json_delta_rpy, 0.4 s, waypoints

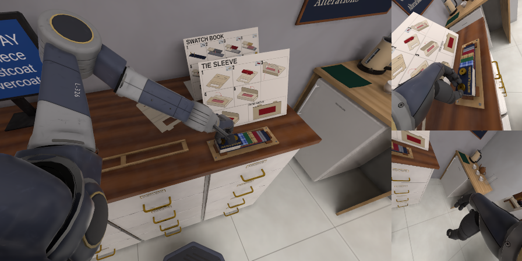R 251 -452 239, 0 0 -100, 99 -17 0, 63, tips 15 8 124, 24 85 125, 6 86 125, -10 40 66, -21 39 60. L 514 73 76, 5 -2 -100, -91 42 -5, 15, tips 15 -32 124, 23 -63 126, 6 -62 125, -10 -40 64, -21 -39 59. Base. Head 21 50. Camera 106 27 603, 60 23 -77, 36 -93 0

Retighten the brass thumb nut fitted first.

{"right": {"position": {"x": 0.1, "y": 0.3, "z": -0.5}, "rotation": {"roll": 0.0, "pitch": 0.1, "yaw": 0.0}, "thumb": {"thumb_x": -0.1, "thumb_y": -0.5, "thumb_z": 0.0}, "index": {"index_x": 0.0, "index_y": 0.5, "index_z": 0.0}, "middle": {"middle_x": 0.4, "middle_y": 0.0, "middle_z": 0.0}, "ring": {"ring_x": -0.1, "ring_y": -0.1, "ring_z": 0.0}, "little": {"little_x": 0.3, "little_y": 0.0, "little_z": 0.1}}, "left": {"position": {"x": 1.9, "y": -2.9, "z": 4.7}, "rotation": {"roll": 0.0, "pitch": 0.1, "yaw": 6.7}, "grip": 0.17, "thumb": {"thumb_x": 0.4, "thumb_y": -0.1, "thumb_z": 0.5}, "index": {"index_x": -0.1, "index_y": 0.0, "index_z": 0.1}, "middle": {"middle_x": 0.2, "middle_y": 0.0, "middle_z": 0.2}, "ring": {"ring_x": -0.1, "ring_y": -0.1, "ring_z": 2.6}, "little": {"little_x": 0.2, "little_y": -0.3, "little_z": 0.3}}, "base": {"forward": -0.1, "left": -0.1, "turn_left": 0.0}, "head": {"pan": 0.1, "tilt": -0.1}}
